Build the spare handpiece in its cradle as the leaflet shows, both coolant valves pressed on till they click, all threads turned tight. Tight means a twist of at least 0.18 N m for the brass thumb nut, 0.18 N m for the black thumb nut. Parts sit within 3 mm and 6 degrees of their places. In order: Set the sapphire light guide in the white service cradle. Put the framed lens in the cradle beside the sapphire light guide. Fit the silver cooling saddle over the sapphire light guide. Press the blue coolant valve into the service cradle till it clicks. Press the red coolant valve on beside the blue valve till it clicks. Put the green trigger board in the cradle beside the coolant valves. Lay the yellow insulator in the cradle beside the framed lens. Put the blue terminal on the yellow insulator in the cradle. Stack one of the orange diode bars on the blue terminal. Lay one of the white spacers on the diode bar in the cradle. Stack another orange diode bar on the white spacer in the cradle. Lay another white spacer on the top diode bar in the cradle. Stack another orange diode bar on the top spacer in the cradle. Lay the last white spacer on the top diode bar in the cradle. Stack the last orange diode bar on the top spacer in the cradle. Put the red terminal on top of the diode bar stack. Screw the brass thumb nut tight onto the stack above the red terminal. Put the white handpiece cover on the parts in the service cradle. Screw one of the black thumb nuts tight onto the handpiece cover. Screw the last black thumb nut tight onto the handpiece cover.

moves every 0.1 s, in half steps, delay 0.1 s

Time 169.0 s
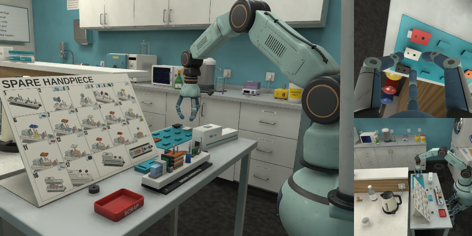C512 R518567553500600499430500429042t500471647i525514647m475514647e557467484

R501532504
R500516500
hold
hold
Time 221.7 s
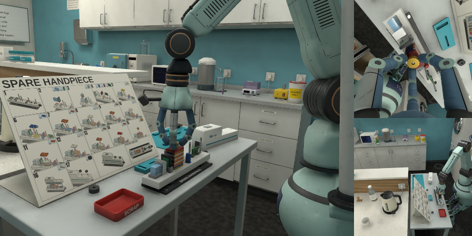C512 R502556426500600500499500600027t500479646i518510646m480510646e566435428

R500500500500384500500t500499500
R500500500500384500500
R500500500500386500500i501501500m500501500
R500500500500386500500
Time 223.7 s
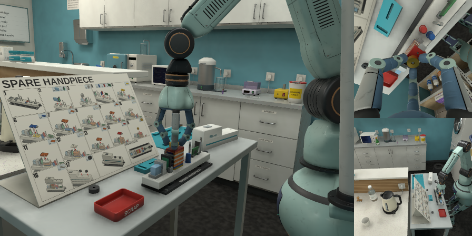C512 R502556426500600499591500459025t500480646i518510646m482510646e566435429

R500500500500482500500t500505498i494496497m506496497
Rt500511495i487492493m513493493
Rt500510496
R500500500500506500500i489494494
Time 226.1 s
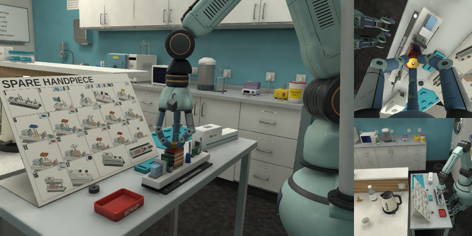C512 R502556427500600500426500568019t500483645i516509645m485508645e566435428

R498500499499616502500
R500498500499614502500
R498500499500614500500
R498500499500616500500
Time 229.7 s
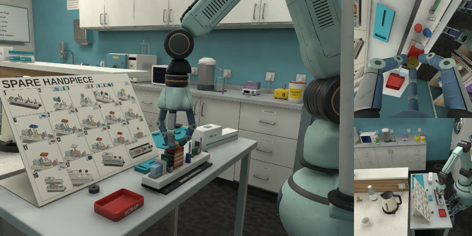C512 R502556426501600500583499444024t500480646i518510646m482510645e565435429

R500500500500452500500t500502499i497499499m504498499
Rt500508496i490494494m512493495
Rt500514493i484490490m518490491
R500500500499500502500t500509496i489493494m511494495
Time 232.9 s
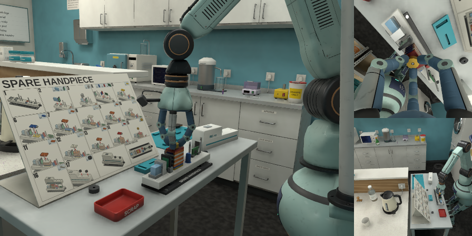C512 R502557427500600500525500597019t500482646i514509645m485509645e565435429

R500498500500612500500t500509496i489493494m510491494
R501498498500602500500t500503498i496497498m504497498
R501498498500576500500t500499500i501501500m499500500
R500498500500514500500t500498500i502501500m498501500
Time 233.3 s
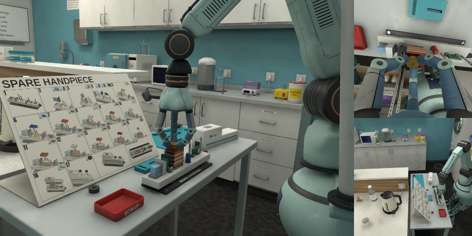C512 R502557426500600500588500548020t500482646i515509646m485509645e565435429

R500498500500450500500
R500500500500410500500t500499500m499500500
R500500500500392500500
R500500500500386500500
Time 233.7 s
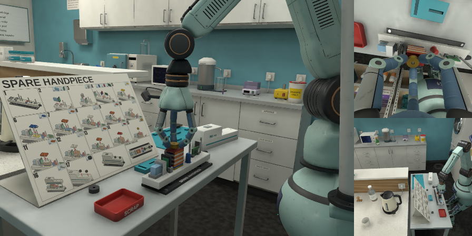C512 R502556426500600500575500567024t500480646i517511646m483510645e566435428

R500500500500386500500
R500500500500386500500m501500500
R500500500500384500500
R500500500500384500500
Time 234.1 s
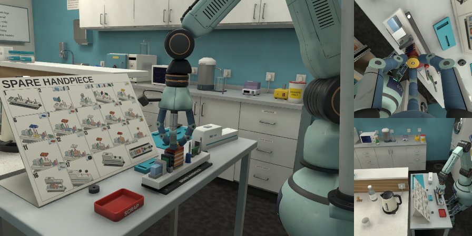C512 R502556426500600500499500600025t500479646i517511646m483511645e566435429

R500500500500384500500
R500500500500386500500
R500500500500384500500
R500500500500386500500
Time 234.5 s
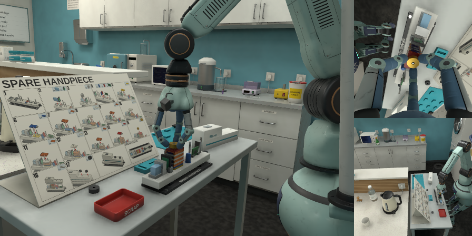C512 R502556426500600500423500564025t500480646i517511646m483511646e566435429

R500500500502386501500
R500500500502384501500
R500500500501386498500
R500500500501384498500
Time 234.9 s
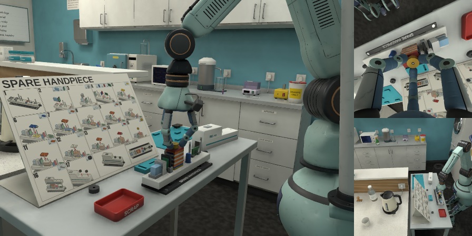C512 R502556426500600500401500483025t500479646i517511646m483511646e566435428

R500500500500384500500
R500500500500384500500
R500500500500386500500
R501500498500386500500
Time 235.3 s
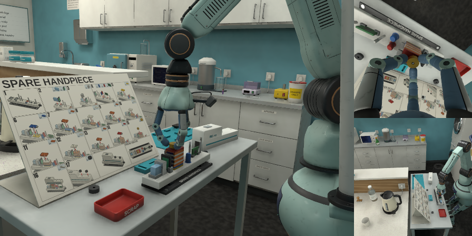C512 R502556426500600500440500420025t500479646i517511646m483511646e566435429

R500500500500386500500
R500500500500384500500
R500500500502384501500
R500500500502384501500
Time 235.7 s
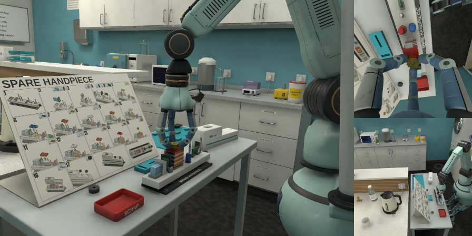C512 R502556426500600499532499405025t500479646i517511646m483511646e566435429

R500500500500386500500t500504501i498498501m502498501
R500500500500400500500
R500500500500418500500t500500499i501500500m499500500
R502500501500452500500t500504497i494496496m507496496
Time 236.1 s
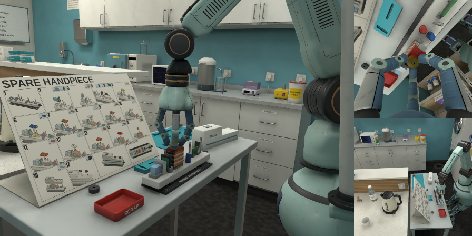C512 R502556426500600500588500452023t500481647i517510646m483510646e566435428

Rt500509494i487492492m513493492
Rt500507497i491494496m508495496
Rt500508497i491494496m509495496
Ri491493495m510495495
Rt500508496
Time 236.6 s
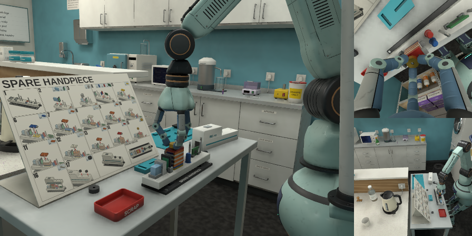C512 R502556426500600500598500480020t500481646i515510645m485509645e566435429

R498498499500518500500t500512494i487490492m514492492
R498498499500550500500t500513494i486490491m515492492
R500498500500580500500i485490491m515491491
R500498500500600500500m513490492
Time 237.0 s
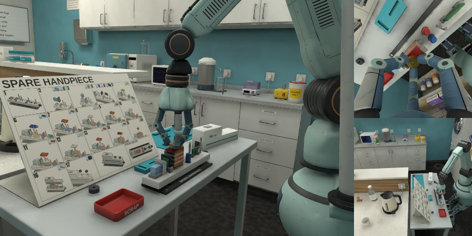C512 R502557426500600500590500456019t500482645i516509645m486510645e565435428

R500498500500610500500t500513494i483490490m514489491
R500498500500614500500t500515492i481489488m516487489
R500498500500616500500t500517491i478488486m519486487
R499498502500616500500t500518490i477487485m520485486
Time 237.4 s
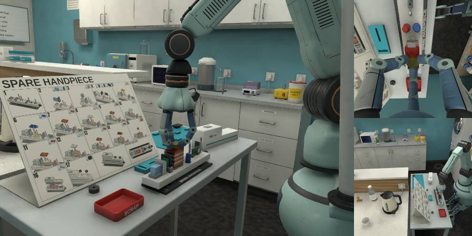C512 R502557426500600500528500404019t500482645i515509645m486509645e565435428

R501498502500616500500i478487485
R502498501500616500500
R502498501500616500500
R502498501500616500500
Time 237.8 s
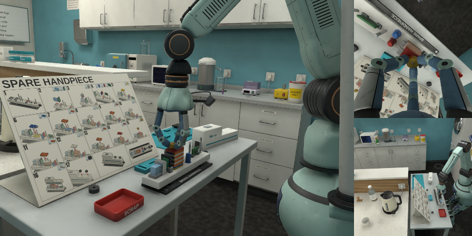C512 R502557426500600500445500416018t500482645i514509645m486509645e565435428

R502498501500614500500
R502498501499614502500
R502498501499614502500
R502498501498616499500
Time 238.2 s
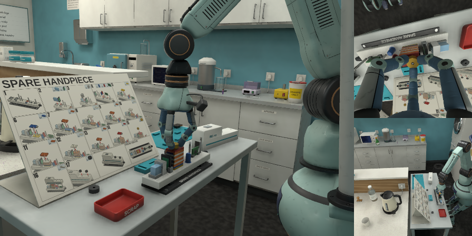C512 R502557426500600500401500487018t500482645i515509645m486509645e565435428

R502498501498616499500
R502498499500616500500
R502498499500616500500m519484486
R502498499500616500500
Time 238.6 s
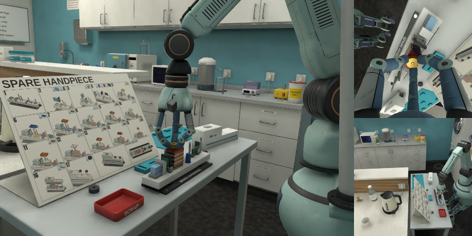C512 R502557427500600500426500567018t500483645i514509645m486509645e565435428

R501498498500614500500
R501498498500614500500
R501498498500616500500
R501498498500616500500
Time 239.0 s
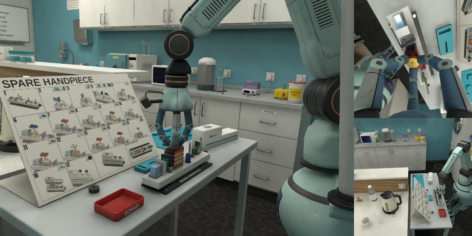C512 R502557427501600500503500600018t500482645i514509645m486509645e565435429

R501498498499614502500
R501498498501616502500
R501498498500608500500t500509496i489492494m510491494
R501498498500594500500t500501500i499500500m501500500
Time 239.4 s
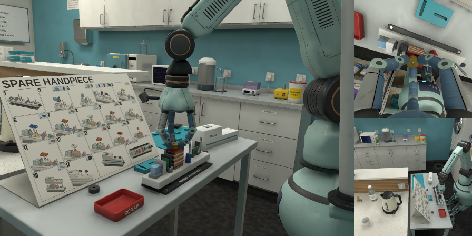C512 R502557426500600500577500563018t500482645i515509645m486509645e565435428

R500498500500548500500t500498500i501501500m498501500
R498498499500482500500i501501500
R500500500500428500500
R500500500500400500500
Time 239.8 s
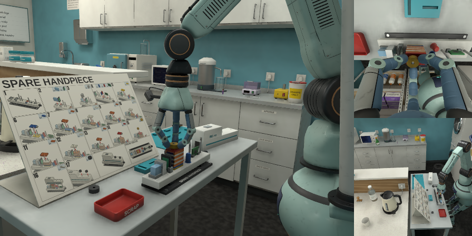C512 R502557426500600500586500551023t500480645i517511646m484510645e565435428

R500500500500390500500i499499499
R500500500500388500500m501500500
R500500500500386500500t500501500
R500500500500388500500
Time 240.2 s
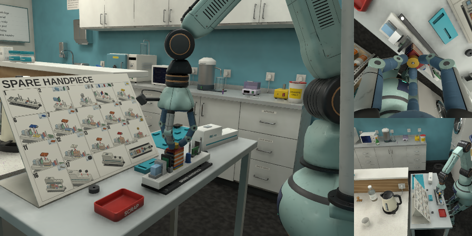C512 R502557426500600500521500598024t500480645i517511645m483510645e565435428

R500500500500386500500
R500500500500386500500
R500502500500386500500
R500502500501386498500
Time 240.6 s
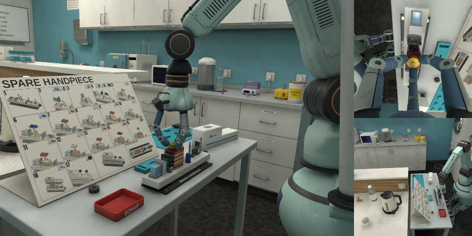C512 R502557426500600500440500580023t500480645i517511645m483510645e566435429

R500500500501386498500i499498499
R500500500500386500500
R500500500500388500500m502500499
R500500500500388500500m501500499
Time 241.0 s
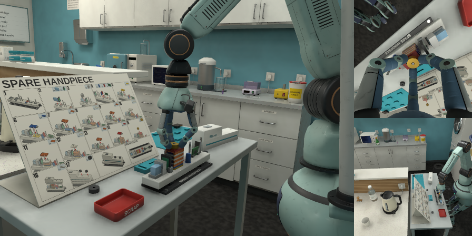C512 R502557426500600500402501518023t500480645i517511645m483510646e565435429

R500500500500386500500
R500500500500386500500m502500499
R501500498500384500500i499498500
R500500500500386500500
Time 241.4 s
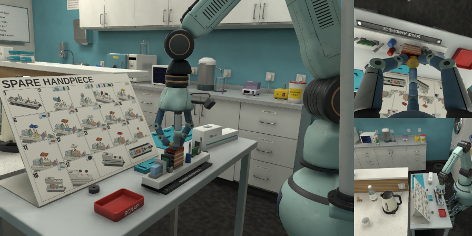C512 R502557426500600500422500438023t500480645i517511645m483510645e565435429

R500500500500386500500i499499500
R500500500500386500500m503500499
R500500500502394501500m501499500
R500500500502406501500t500509496i489493495m510493495
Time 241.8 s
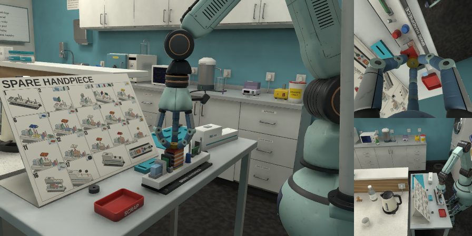C512 R502557426500600500505500400023t500480646i516510645m483510645e565435429

Rt500517492i480488488m520488489
R500500500500516500500t500519490i478486485m523487485
R500500500500568500500t500512494i486490491m516492491
R500500500500594500500t500511495i487490492m514492492
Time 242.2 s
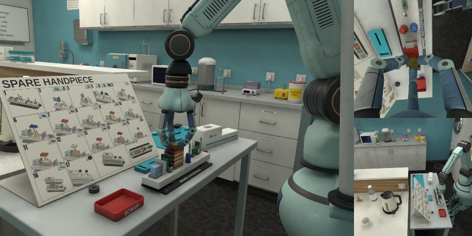C512 R502557426500600500521500402018t500482645i514510644m485509644e565435428

R500500500500604500500t500512494i486490491m515491491
R502500501500608500500t500514493i483488489m517489490
R502500501500606500500t500517491i480487487m519488487
R502500501499608502500i479487486m521487486
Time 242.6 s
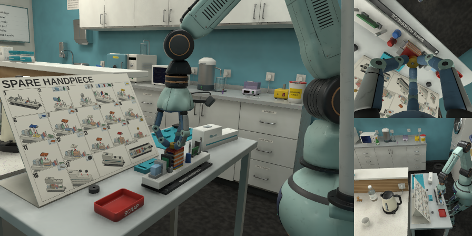C512 R502557426501600500447501415019t500482645i514509644m485509644e565435428

R502500501499608502500t500517491
R502500501498608499500i480486486
R502500501498606499500
R502500501500606500500
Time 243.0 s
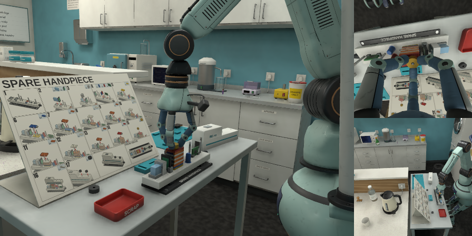C512 R502557426500600500405500470018t500482645i514510644m485509644e565435428

R502500499500606500500
R502500499500608500500
R502500499500608500500
R501500498500606500500m519486487
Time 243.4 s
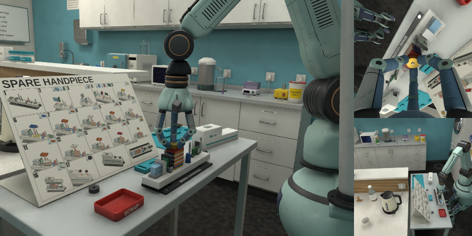C512 R502557427501600500412500548018t500482645i514509644m486510644e565435428

R501500498500606500500
R501500498499608502500
R501500498499602502500
R501498498500588500500
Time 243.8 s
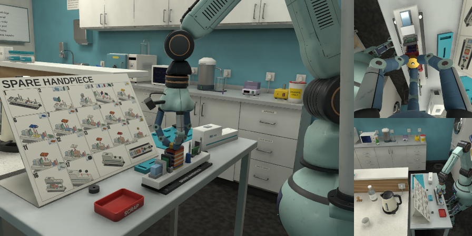C512 R502557427500600500483500599019t500482645i515508645m486510644e565435429

R499500498500562500500i477489486m518485487
R498500499500528500500
hold
hold
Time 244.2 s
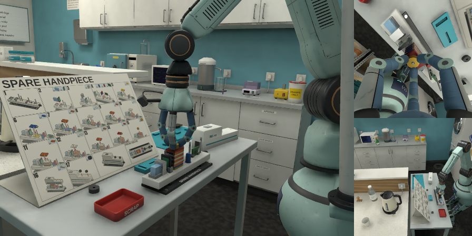C512 R502557427501600500519500598019t500482645i516507645m487510644e565435429

R498500499500510500500t500521488i471487480m522482482
R498500499500520500500t500531478i460481464m533476467
R498500499500524500500t500533477i459480462m534475465
R498500501500524500500
